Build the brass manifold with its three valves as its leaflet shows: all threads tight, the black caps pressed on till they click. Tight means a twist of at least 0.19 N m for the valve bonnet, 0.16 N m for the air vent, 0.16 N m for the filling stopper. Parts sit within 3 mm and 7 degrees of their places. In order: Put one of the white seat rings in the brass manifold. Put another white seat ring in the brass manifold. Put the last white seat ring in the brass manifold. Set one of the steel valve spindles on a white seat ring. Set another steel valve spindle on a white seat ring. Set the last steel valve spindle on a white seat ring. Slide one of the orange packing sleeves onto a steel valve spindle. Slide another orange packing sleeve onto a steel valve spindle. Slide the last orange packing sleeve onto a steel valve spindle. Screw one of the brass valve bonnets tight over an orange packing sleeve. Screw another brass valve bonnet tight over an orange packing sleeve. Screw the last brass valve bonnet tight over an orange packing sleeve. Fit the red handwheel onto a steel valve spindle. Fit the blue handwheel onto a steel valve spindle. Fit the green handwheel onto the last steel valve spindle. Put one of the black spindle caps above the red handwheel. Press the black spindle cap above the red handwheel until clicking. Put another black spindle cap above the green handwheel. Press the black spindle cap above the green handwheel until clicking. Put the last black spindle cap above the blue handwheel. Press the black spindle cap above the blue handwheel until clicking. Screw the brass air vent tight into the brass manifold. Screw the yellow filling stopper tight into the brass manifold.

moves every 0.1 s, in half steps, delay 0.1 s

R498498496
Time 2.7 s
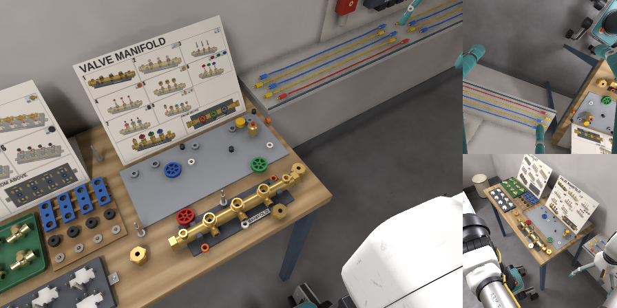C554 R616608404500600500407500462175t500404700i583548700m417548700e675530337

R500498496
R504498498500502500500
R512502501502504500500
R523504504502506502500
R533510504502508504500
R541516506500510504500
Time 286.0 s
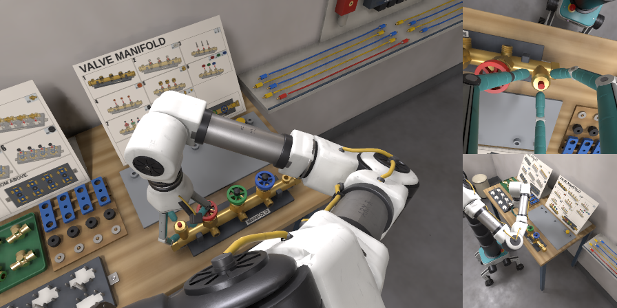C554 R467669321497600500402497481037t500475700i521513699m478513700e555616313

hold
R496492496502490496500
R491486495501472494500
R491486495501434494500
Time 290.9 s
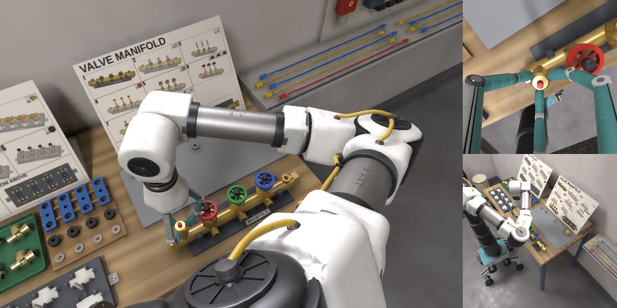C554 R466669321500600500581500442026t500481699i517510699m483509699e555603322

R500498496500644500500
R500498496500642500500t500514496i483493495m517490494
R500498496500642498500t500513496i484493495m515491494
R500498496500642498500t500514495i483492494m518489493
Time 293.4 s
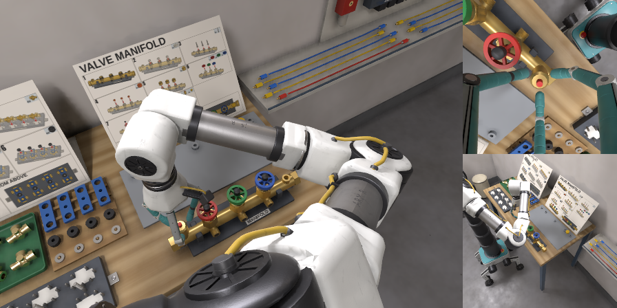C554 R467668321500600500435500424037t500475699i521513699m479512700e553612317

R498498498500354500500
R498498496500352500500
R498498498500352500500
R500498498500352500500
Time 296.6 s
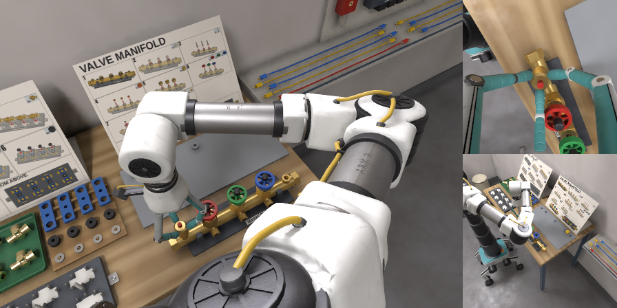C554 R467669321500600500550500587026t500481699i517510699m484510700e555595326

R498498498500642500500
R498498498500642500500i485493495m515490495
R500498498500644500500
R500498498500644500500
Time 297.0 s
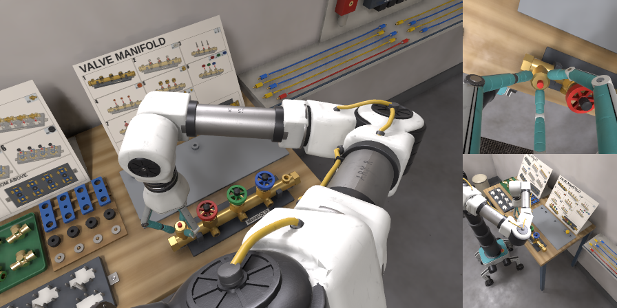C554 R466669321500600500596500526026t500481699i517510699m483509700e555599324

R500498496502644500500
R500498496502642498500
R500498496500642498500
R500498498500642500500
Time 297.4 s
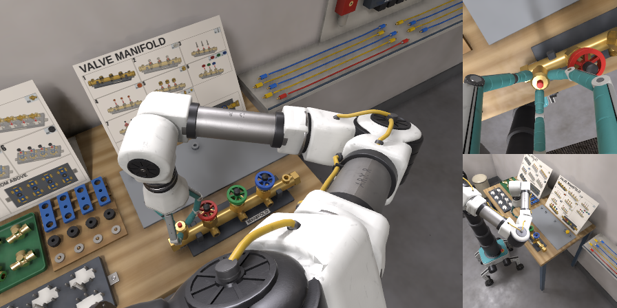C554 R466669321500600500587500450026t500481699i517510699m484509700e555603323

R500498498500642500500
R500498496500644500500i485494495
R500498496500644500500
R500498496500644500500i483493494m516489494e504520481
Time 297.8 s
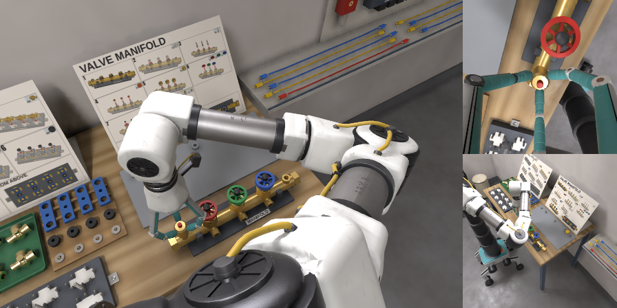C554 R466669321500600500526500403026t500481699i517510699m483509700e554607320

R500498496500642500500i484493494
R500498496500642498500i485493495m515490495
R498498496500642498500m516491494
R498498496500642498500t500513496i484492494m518490493
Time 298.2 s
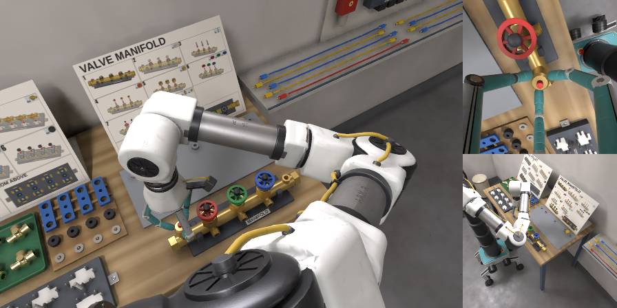C554 R467669321500600500450500413025t500481699i516510699m483508700e554611318

R498498496502644500500t500515495i481491493m520488492
R500498496502620500500t500507498i490495497m510494497
R500496496500582500500t500500501i500501500m500500501
R498496496500542500500t500499500i501501500m499500500
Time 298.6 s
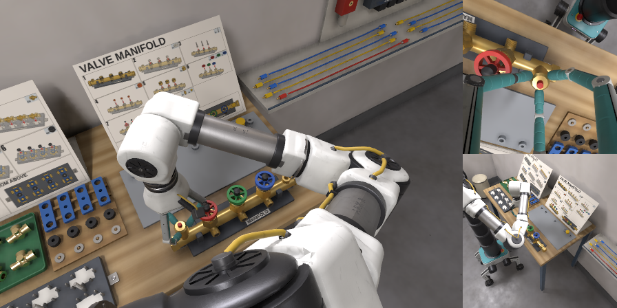C554 R467669321500600500405500469026t500481699i517510699m483509700e553617314

R498498496t500498500i501501500m499500500
Rt500498499i502501500m499500499
Rt500498500i502501500m498501500
Rt500497500i502501500m497502500
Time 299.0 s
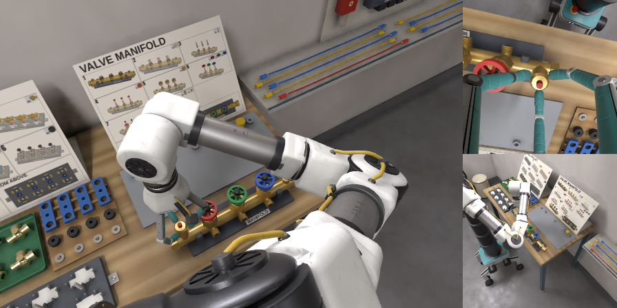C554 R467669321500600500402500480032t500478699i519512699m480510700e552618313

Rt500498500
Ri501501500
R500492498500490500500t500499500i501500500m499501499
R500488498500472500500i501500500
R500488498500434500500i501500500
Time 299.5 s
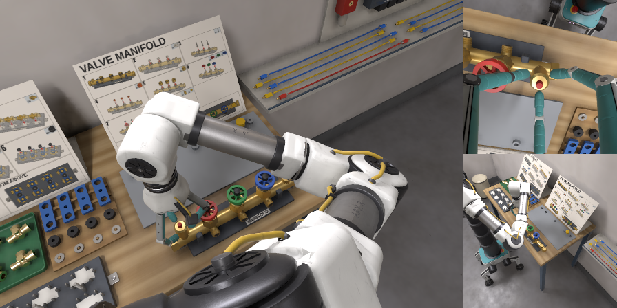C554 R467669321500600500402500479036t500475699i521513699m478512700e552618313

R498492496500398500500m500501500
R498496498500372500500
R498498498500360500500
R500498498500354500500
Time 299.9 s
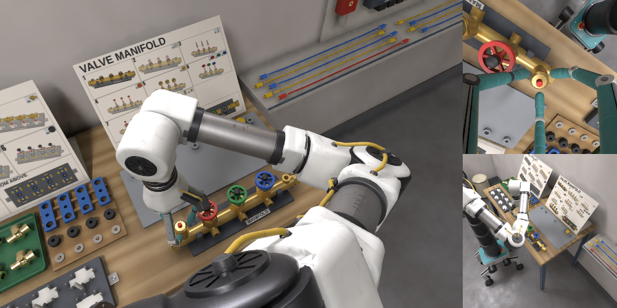C554 R467668321500600500421500438038t500475699i522513699m478513699e553614316

R500498496500352500500
R500498496500352500500
R500498496500352500500
R498498498500354500500
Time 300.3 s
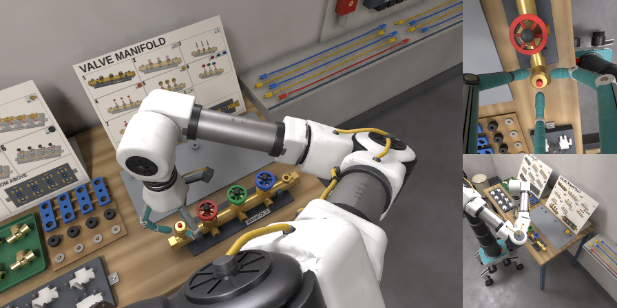C554 R467668321500600500490500400038t500475699i522513699m478513699e554609319

R498498498500354500500
R498498498500352500500
R498496498500352500500
R500496496500352500500
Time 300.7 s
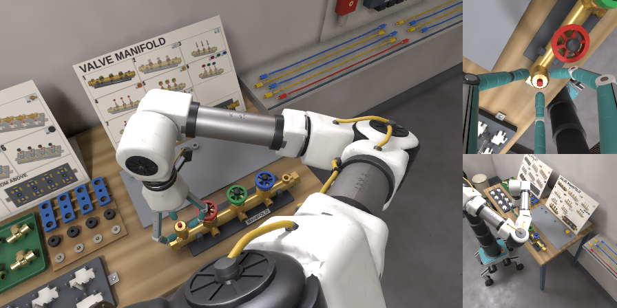C554 R467668321500600500565500424038t500475699i522513699m478513699e554605322

R500498496500352500500
R498498496500352500500
R498498498500352500500
R498498498500352500500
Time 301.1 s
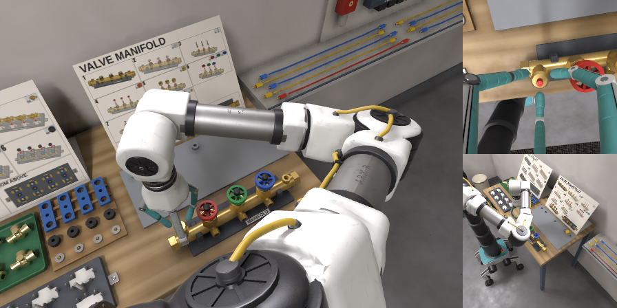C554 R467668321500600500600500496038t500475699i522513699m478513699e554601324

R500498498500352500500
R500498496500352500500
R500498496500352500500
R498498496498354500500
